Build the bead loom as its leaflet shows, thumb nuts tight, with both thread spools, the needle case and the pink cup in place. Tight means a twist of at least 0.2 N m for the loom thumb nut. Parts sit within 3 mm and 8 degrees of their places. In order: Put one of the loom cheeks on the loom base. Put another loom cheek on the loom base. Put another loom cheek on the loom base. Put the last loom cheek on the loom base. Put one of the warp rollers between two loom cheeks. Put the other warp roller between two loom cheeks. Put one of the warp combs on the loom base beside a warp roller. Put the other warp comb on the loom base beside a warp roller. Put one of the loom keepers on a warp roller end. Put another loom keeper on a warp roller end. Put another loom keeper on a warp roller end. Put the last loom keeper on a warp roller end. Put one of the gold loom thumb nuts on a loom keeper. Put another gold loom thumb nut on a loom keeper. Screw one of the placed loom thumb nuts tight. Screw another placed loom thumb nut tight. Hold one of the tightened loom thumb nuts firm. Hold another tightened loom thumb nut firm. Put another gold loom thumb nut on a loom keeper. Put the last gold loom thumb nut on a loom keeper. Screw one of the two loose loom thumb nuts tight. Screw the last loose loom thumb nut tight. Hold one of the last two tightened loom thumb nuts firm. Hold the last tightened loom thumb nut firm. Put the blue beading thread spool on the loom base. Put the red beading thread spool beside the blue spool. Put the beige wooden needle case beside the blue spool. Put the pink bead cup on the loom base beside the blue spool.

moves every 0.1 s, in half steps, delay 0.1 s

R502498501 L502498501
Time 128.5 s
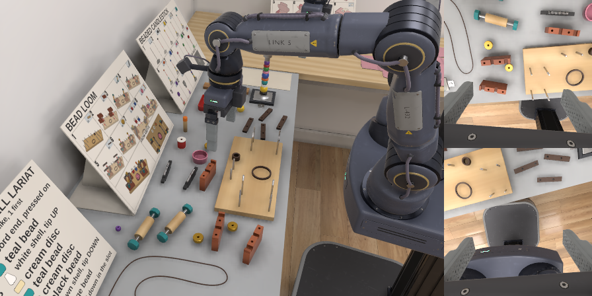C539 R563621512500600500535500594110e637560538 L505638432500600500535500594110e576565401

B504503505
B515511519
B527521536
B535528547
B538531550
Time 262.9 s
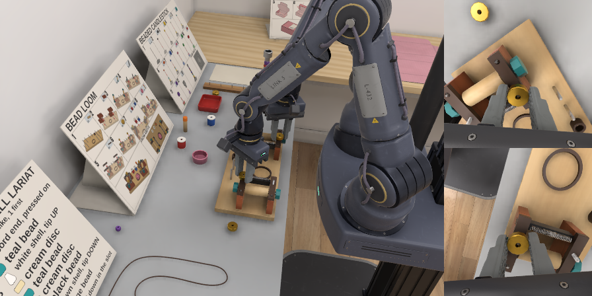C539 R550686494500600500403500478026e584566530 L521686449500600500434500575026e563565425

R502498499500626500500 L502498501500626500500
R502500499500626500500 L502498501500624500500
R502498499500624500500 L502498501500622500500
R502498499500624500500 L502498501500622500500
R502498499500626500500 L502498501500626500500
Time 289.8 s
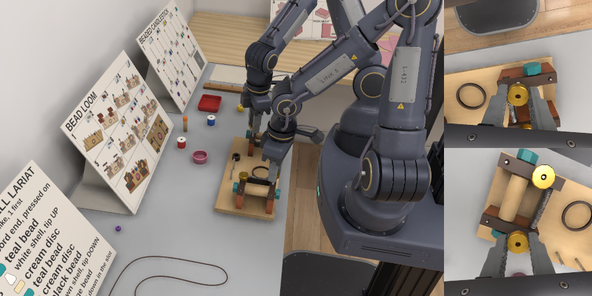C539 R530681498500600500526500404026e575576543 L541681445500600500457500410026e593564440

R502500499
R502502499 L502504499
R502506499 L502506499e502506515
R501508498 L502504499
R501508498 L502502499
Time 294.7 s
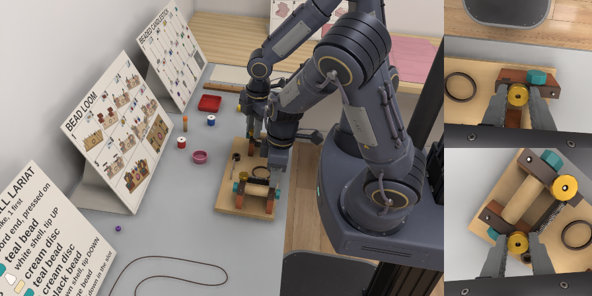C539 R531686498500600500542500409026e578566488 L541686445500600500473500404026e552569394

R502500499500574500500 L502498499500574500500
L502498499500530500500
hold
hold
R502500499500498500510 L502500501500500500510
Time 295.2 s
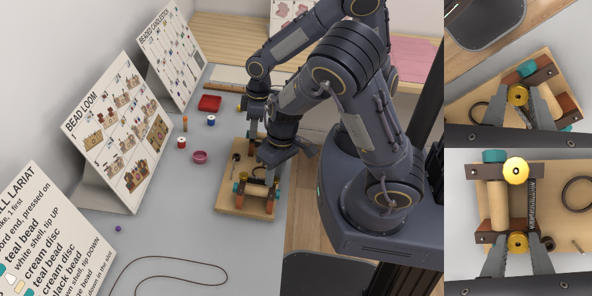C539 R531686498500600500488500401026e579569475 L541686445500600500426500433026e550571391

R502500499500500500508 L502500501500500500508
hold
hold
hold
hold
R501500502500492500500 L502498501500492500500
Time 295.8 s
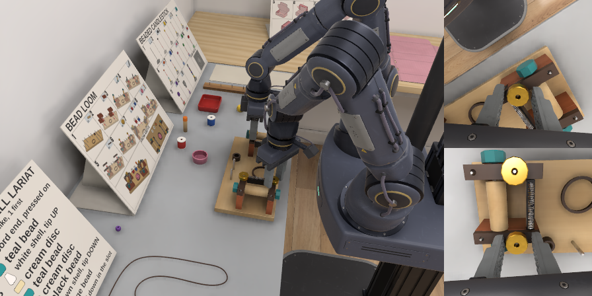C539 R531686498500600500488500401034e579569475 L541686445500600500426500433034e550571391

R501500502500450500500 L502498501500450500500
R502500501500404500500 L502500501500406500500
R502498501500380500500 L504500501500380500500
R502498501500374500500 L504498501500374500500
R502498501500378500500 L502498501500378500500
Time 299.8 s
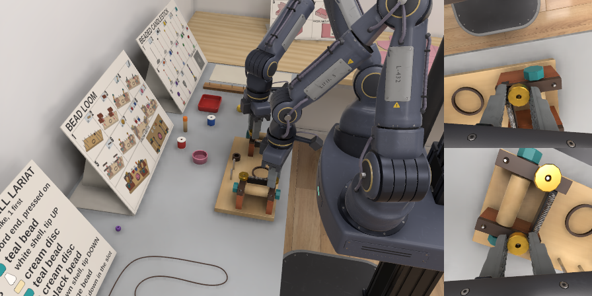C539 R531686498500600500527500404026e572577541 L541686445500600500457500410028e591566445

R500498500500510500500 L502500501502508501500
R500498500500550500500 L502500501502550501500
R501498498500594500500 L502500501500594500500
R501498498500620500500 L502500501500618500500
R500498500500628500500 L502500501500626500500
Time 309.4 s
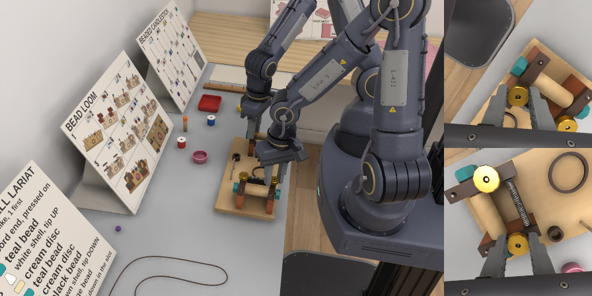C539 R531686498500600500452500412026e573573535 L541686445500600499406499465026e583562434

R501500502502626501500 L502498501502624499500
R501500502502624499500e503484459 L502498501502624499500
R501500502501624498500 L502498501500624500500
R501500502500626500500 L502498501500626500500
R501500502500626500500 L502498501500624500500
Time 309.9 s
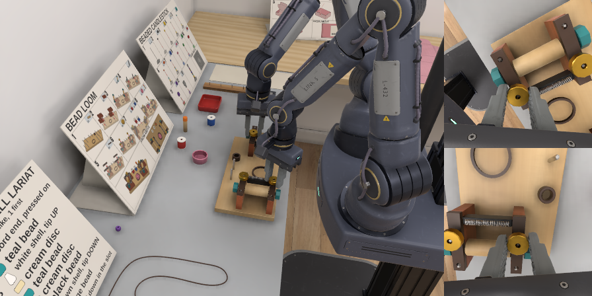C539 R531686498500600500400500504026e575569526 L541686445500600500427500569026e575561422

R501500502502624501500 L502498501500622500500
R502500501502626501500 L500498500500626500500
R502500501500626500500 L502498501500626500500
R504500501500624500500 L502498501500624500500
R504500501500624500500 L501498502500624500500
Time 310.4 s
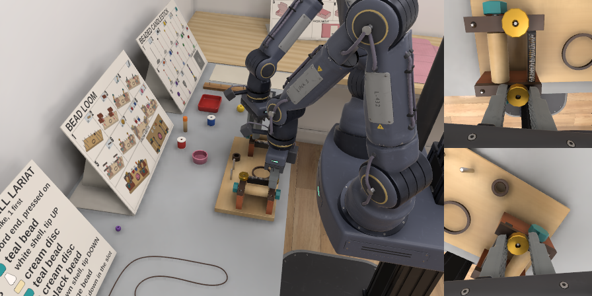C539 R531686498500600500460500592026e576566517 L541686445500600500530500595026e567561412

R504500501500622500500 L501498502500622500500
R502500501500626500500 L501498502500624500500
R502500501500622500500 L501498502500622500500
R502500501500624500500 L501498502500624500500
R502500501500626500500 L501498502500626500500
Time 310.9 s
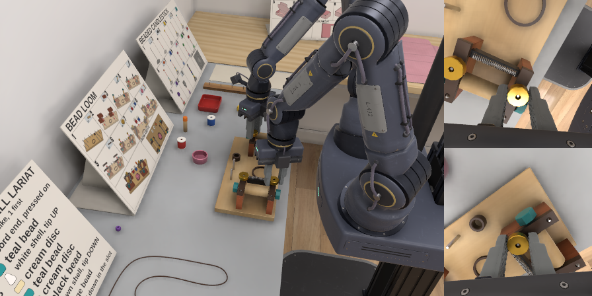C539 R531686498500600500572500569026e577565506 L541686445500600499600500505026e561564405

R502500501500624500500 L501498502501624498500
R502500501500624500500 L501498502501626498500
R502500501500622500500 L501498502500622500500
R502500501500622500500 L501498502500622500500
R502500501500626500500 L504498501500626500500
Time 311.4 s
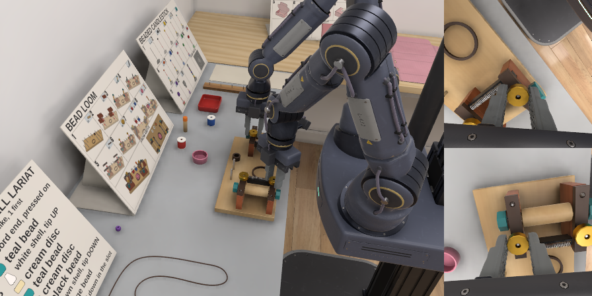C539 R531686498500600500594500466026e578565493 L541686445500600499549500413026e555567398

R502500501500624500500 L504498501500624500500
R502500501500622500500 L504498501500624500500e483512481
R502500501500622500500 L502498501501622498500
R502500501500598500500 L502498501501598498500
R502500501500552500500 L502498501500552500500
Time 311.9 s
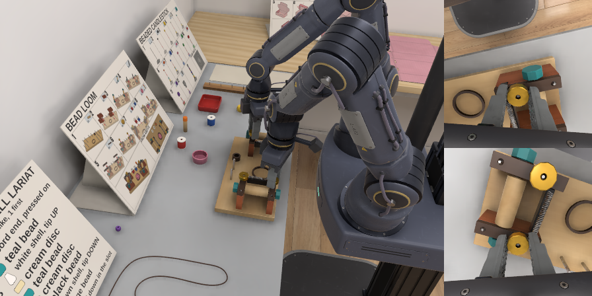C539 R531686498500600499522500402026e578568478 L541686445500600500453499412026e550571393

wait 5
R500502500
hold
hold
R502500501
hold
hold
hold
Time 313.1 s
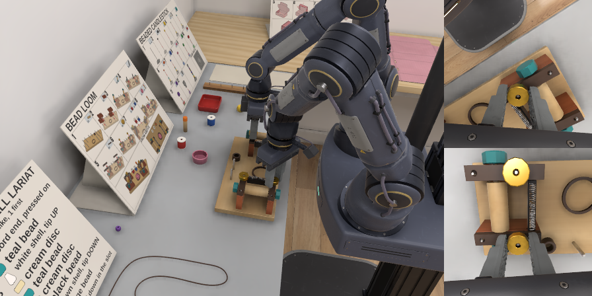C539 R531686498500600500488500401026e578570474 L541686445500600500426500433026e549572391

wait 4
R502498501500500500510 L504498501500500500510
R502498501500500500508 L504498501500500500508
hold
hold
R502500501500490500500 L502500501500490500500
R502502501502448501500 L500500500500448500500
R499502502502408501500 L499498502500408500500
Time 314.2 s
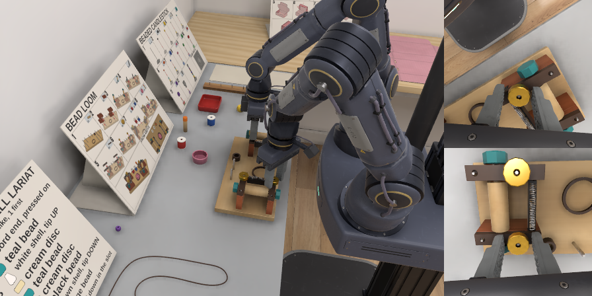C539 R531686498500600500490500400034e578570474 L541686445500600500428500431034e549571391

R500500500500386500500 L501498502500388500500
R502498501500384500500 L504498501500384500500
R502498501500382500500 L502500501500382500500
R502498501500386500500 L502498501500384500500
R502500501500386500500 L502498501500384500500
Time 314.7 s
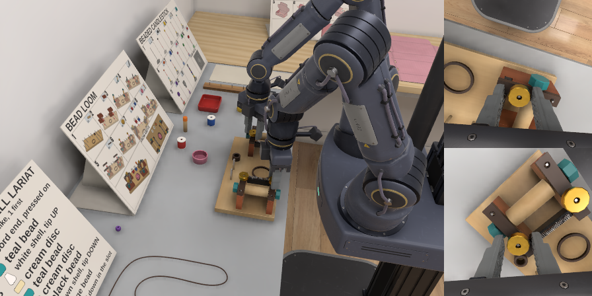C539 R531686498500600500568500427034e578566488 L541686445500600500503500400034e553568396

R502498501500384500500 L502498499500384500500
R502498501500382500500 L502500499500382500500
R502498501500386500500 L502500501500384500500
R502500501500384500500 L502500501500382500500
R502500501500384500500 L502498501500384500500
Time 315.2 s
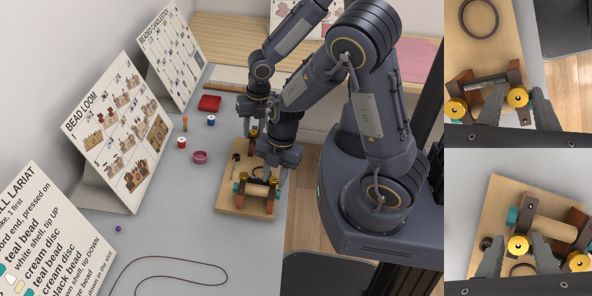C539 R531686498500600500595500532034e577564501 L541686445500600500593500462034e558565402

R502500499501384498500 L502498499498384499500
R502498499501382498500 L502498501500382500500
R500498500500384500500 L500500500500384500500
R502498501500384500500 L502500499500384500500
R502498499500382500500 L502500499500382500500e526492534
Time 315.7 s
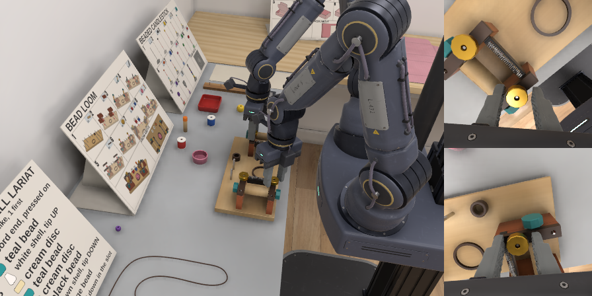C539 R531687498500600500530500595034e576565512 L541686446500600500585500552034e564562408

R502500499500384500500 L502498501500384500500
R502500501500384500500 L502498501500384500500
R502500501500384500500 L500498500500384500500
R502498501500382500500 L502500499500382500500
R502498499500384500500 L502500499500384500500
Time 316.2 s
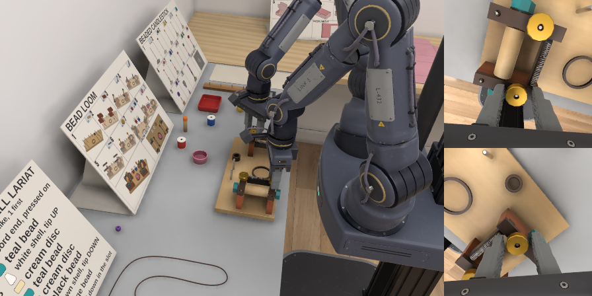C539 R531687498500600500425500566034e575568522 L541686445500600500487500599034e570561416

R501498498500382500500 L502500499500382500500
R501500498500384500500 L500498500500384500500
R502500501500384500500 L500498500500384500500
R502500501500382500500 L502500499499384502500
R502498499500384500500 L502500499499384502500
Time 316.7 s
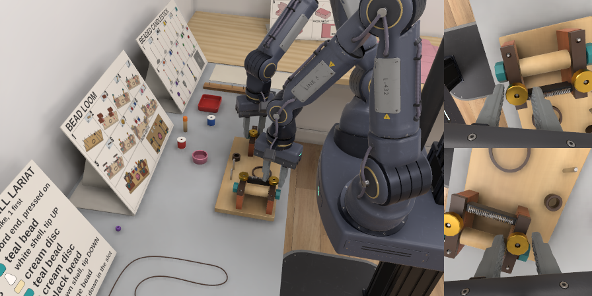C539 R531687498500600500402500478034e574571530 L541686445500600500412501547034e577561426

R501498498500384500500 L502498499500384500500
R502498499500384500500 L502498499502384501500
R501500498500394500500 L502500499500394500500
R502500499500434500500 L502500499500434500500
hold
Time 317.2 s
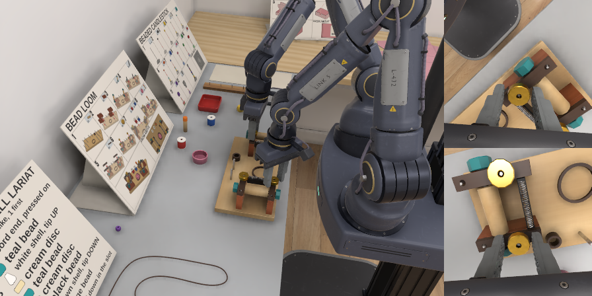C539 R531686498500600500469500405034e572575538 L541686445500600500415500448034e586563437

R502498499500496500500
hold
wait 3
R501498498
L501500498
hold
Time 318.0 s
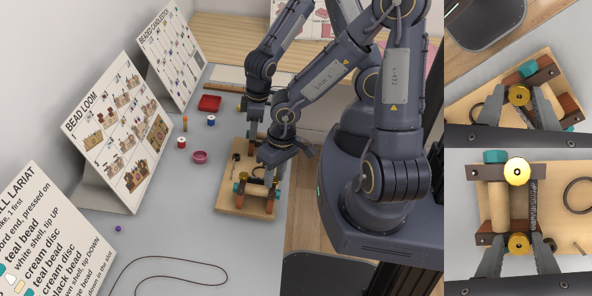C539 R531686498500600500488500401034e572575538 L541686445500600500426500433034e586564439

hold
R502498499500500500466 L502498499500500500466
hold
hold
hold
hold
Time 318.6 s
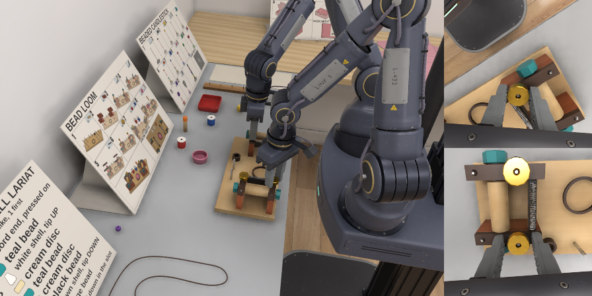C539 R531686498500600500488500401030e572575538 L541686445500600500426500433026e586564439

hold
hold
R501500498499530502500 L502500499500530500500
R501498498499576502500 L502500499500576500500
R501498498500608500500 L502500499500608500500
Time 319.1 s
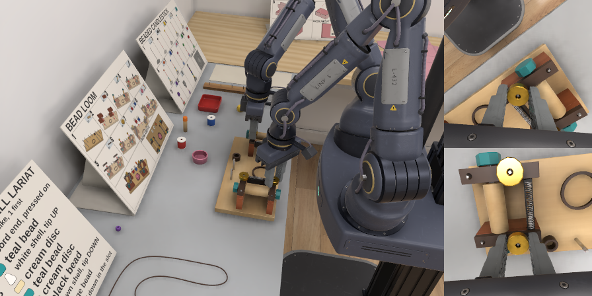C539 R531686498500600500474500404026e572575538 L541686445500600500417500444026e586563438

R502500499500618500500 L502500499500618500500
R502498499500618500500 L502500499500618500500
R502498499500620500500 L501500498500620500500
R501498498500620500500 L501500498500620500500
R501498498500618500500 L500500500501616498500
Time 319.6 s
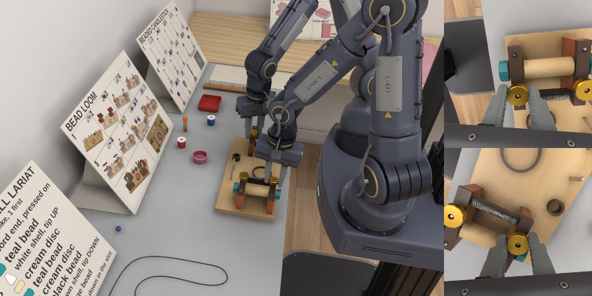C539 R531686498500600500406500465026e574571531 L541686445500600499406500535026e578561427

R501498498500622500500 L500500500501620498500
R501498498500620500500 L500500500500618500500
R501498498500620500500 L500500500502620501500
R501498498500620500500 L500500500502620501500
R501498498500618500500 L500500500500618500500
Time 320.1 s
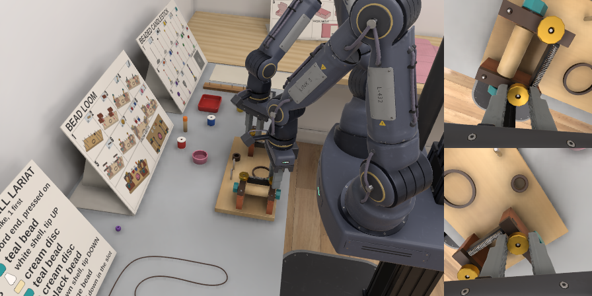C539 R531686498500600500424500565026e575568523 L541686445500600500485500599026e570561416

R501498498500618500500 L499500502500618500500
R501498498500620500500 L499500502500620500500
R501498498500618500500 L499500502502618501500
R501498498500620500500e505494454 L499500502502620501500
R501500498500620500500 L499500502502620501500
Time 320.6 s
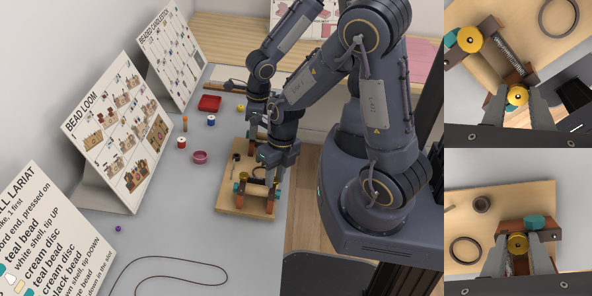C539 R531686498500600500530500595026e576566514 L541686445500600500585500553026e564562408

R501500498500622500500 L499500502500620500500
R501498498500618500500 L501500502500618500500
R501500498500620500500 L501500502500620500500
R501500498500620500500 L501500502502620501500
R500500500500618500500 L501500502502618501500
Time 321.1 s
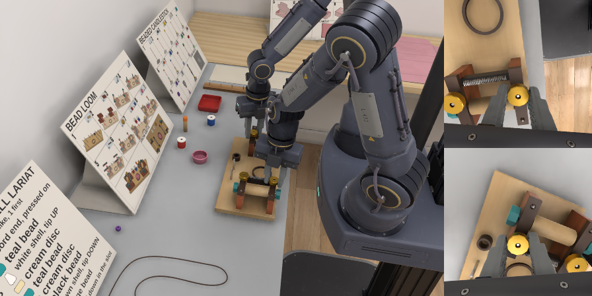C539 R531686498500600500598500518026e577565502 L541686445500600499586500450026e558565401

R500500500502616501500 L501500502500616500500
R502498501502620501500 L501500502500618500500
R502498499500620500500 L502500501500620500500
R502498499500618500500 L502500501500620500500
R502498499500620500500 L504500501500620500500
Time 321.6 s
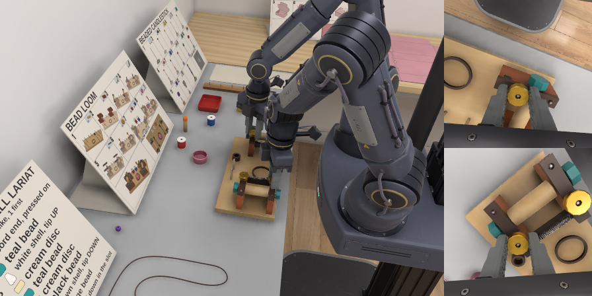C539 R531686498500600500564500423026e578566488 L541686445500600500499500400026e553569395

R502500501502590501500 L504500501500590500500
R502500501500544500500 L502500501500546500500
R502500499500512500500
hold
hold
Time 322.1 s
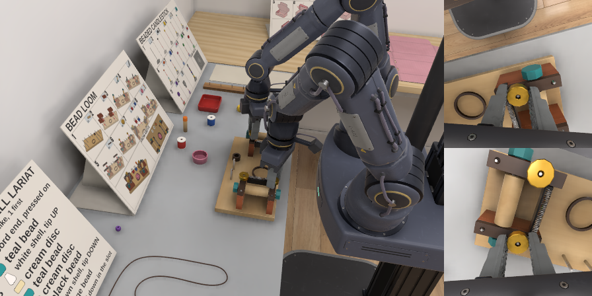C539 R530686498500600500518500402026e578568479 L541686445500600500449500414026e550571392

R504500499500500500510 L502500501500500500510
R504500499500500500508 L502500501500500500508
hold
hold
hold
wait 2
